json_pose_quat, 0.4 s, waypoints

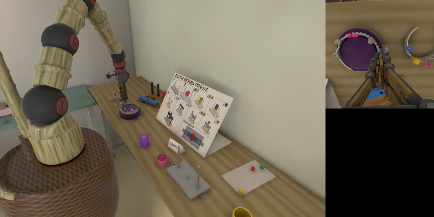R 542 371 98, 1 1 -100, 23 97 1, 0. Base. Camera -83 -667 687, 59 64 -50, 72 -69 -3
{"arm": {"position": [0.542, 0.371, 0.098], "rotation": [0.006, 0.113, 0.994, 0.004], "gripper": 0.000}, "base": [0.000, 0.000, 0.000]}

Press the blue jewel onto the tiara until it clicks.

{"arm": {"position": [0.539, 0.369, 0.078], "rotation": [0.005, 0.113, 0.994, 0.004]}}
